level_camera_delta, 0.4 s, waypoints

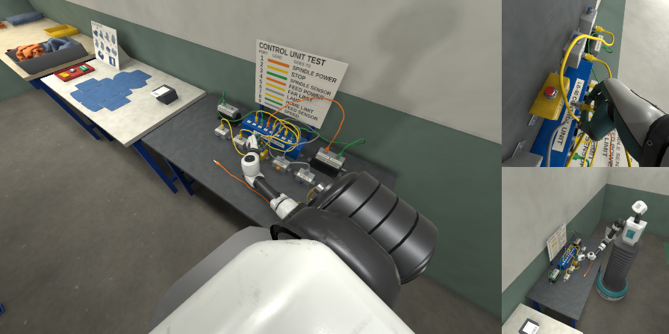R 61 643 605, 69 36 63, -64 -10 76, 3, tips 17 34 106, 18 58 107, 7 45 62, -10 43 56, -22 42 51. Base. Head -39 55. Camera 730, 0 82 57, 100 0 0

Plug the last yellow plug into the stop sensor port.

R500505500499501499497t501511495i502488493m500499501r500500500l500500500 B500500500
